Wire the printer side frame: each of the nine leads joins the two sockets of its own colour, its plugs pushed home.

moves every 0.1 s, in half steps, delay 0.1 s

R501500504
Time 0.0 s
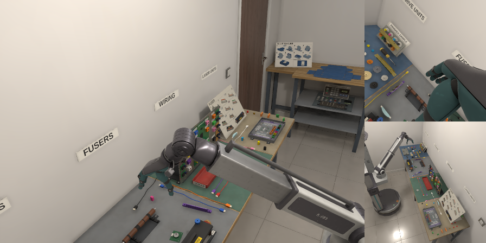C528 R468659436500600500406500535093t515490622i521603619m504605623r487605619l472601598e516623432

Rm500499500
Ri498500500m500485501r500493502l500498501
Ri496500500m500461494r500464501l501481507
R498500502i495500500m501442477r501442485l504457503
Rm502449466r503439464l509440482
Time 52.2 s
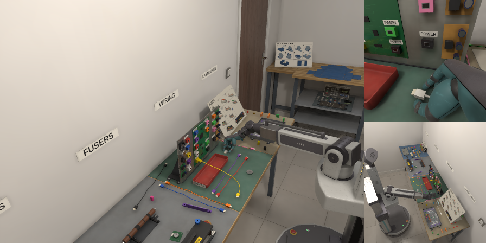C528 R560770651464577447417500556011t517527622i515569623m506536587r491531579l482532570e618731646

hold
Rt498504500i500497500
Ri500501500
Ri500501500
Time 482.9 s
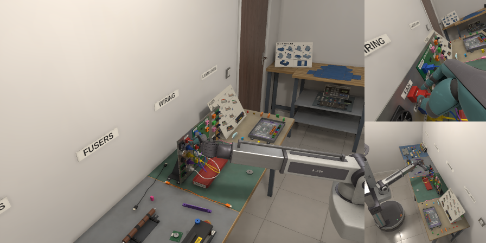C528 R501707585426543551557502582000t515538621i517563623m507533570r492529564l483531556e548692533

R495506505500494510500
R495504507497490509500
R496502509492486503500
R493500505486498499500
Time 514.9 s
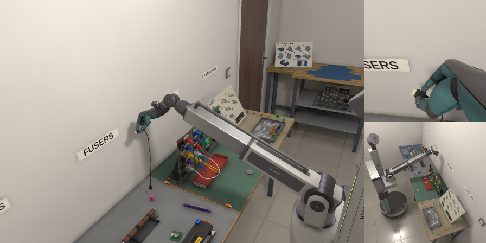C528 R435670564454576455431500572000t517534622i516561622m507533572r492529565l483531558e500644558

R522456476502536500500i501493499
R536470473502538500500t501510497i501491498m500500499r500500498l501500500
R546482473500538500500t501511496i502489497
R552492472500538500500t501513495i502487496m500500498
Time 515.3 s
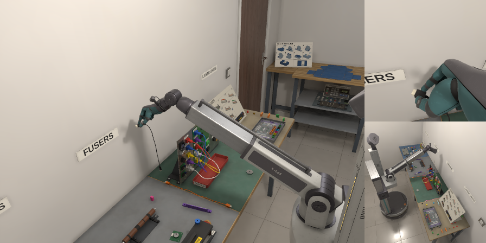C528 R439661560444577469452500588000t517535622i516561622m507533572r492529565l483531558e504636543

R556496474500538500500t501514495i502486496
R558500473500536500500t501516494i502484496r499500498
R556500474500536500500
R554500474500538498500
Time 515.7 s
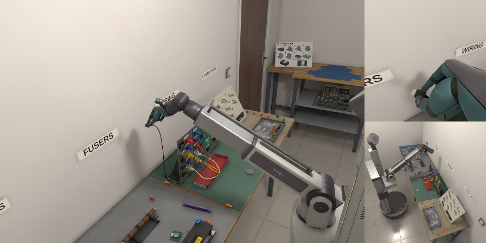C528 R453659554436576488482500598000t517535622i516560622m507533570r492529565l483531557e514637524

R554500472500538498500r500500498
R554500472500538498500
R554500474500538498500
R552500474500538498500
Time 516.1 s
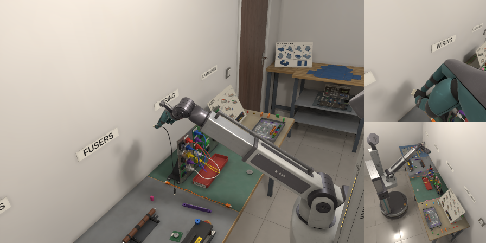C528 R465659548435576507510500599000t517534622i516560622m507533570r492529565l483531557e518637511

R552500474500538498500
R554500474500538498500
R552502474498536498500
R549502477498534498500
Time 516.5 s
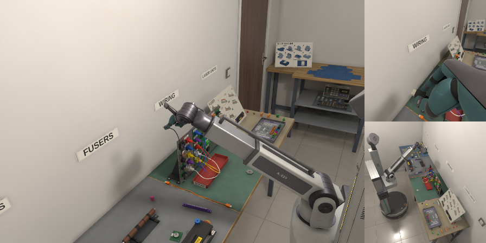C528 R477658543439575525538500593000t517534622i516560622m507533570r492529565l483531557e521636500

R543502480499532496500
R534502484499526496500
R526502487500518498500
R519500493498512498500t501514495i502488497l501500500
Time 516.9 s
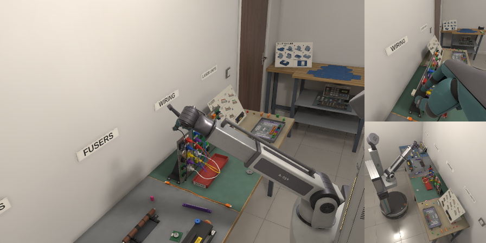C528 R486658539446576537556500583000t517534622i516560622m507533570r492529565l483531557e521636494

R511500496498508498500t501513495i502490497
R504502499500504498500t500507498i500495499
R500502502m500500501l500500501
Rr499501499l500500502
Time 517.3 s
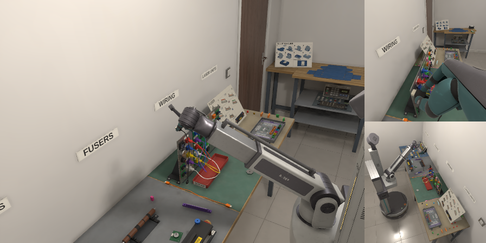C528 R489658538449576539561500580000t517534623i516560622m507533570r492529564l483531557e521636493

Rm500500502
hold
hold
hold
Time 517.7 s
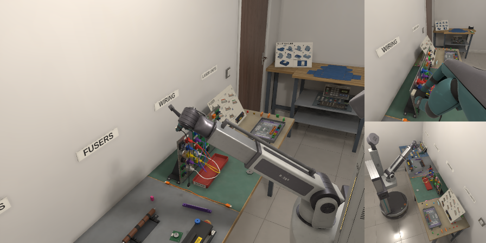C528 R489658538449576539561500580000t517533623i516560622m507533572r492529565l482531557e521636493

hold
hold
hold
hold
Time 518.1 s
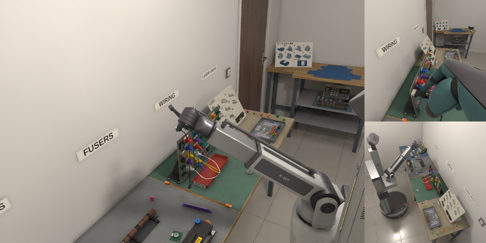C528 R489658538449576539561500580000t517533623i516560622m507533572r492529565l482531557e521636493

hold
hold
hold
hold
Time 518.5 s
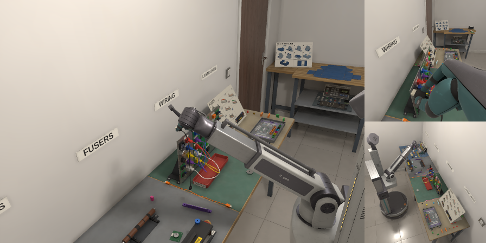C528 R489658538449576539561500580000t517533623i516560622m507533572r492529565l482531557e521636493

hold
hold
hold
hold
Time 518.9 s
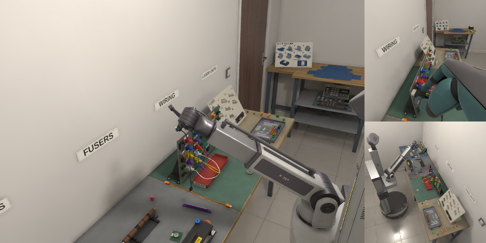C528 R489658538449576539561500580000t517534623i516560622m507533572r492529565l482531557e521636493

hold
hold
hold
hold
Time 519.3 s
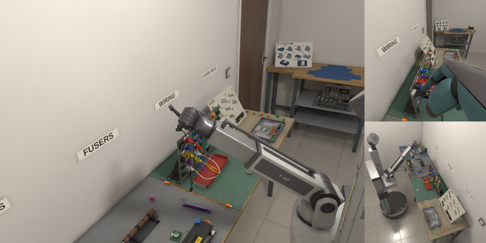C528 R489658538449576539561500580000t517534623i516561622m507533572r492529565l482531557e521636493

hold
hold
hold
hold
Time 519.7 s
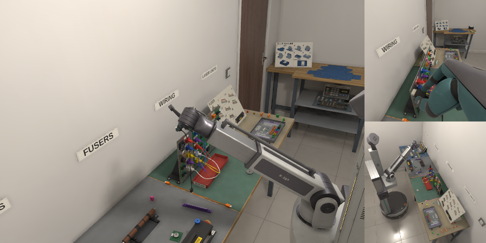C528 R489658538449576539561500580000t517534623i516561622m507533572r492529565l482531557e521636493

hold
hold
hold
hold
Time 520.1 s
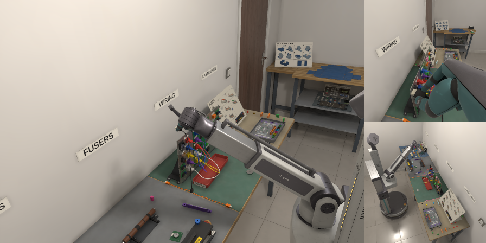C528 R489658538449576539561500580000t517534623i516561622m507533572r492529565l482531557e521636493

hold
hold
hold
hold
